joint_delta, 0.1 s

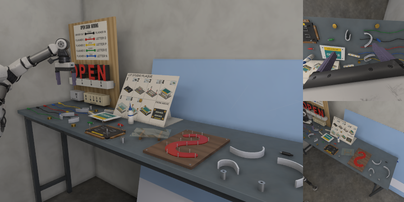R joints -44 122 62 87 56 115 121, 662 -76 232, 0 0 -100, 0 100 0, 110. Torso joints 419. Base. Camera -375 -1130 406, 88 42 -21, 43 -90 -2

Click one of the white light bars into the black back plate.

R500500500500500500500460
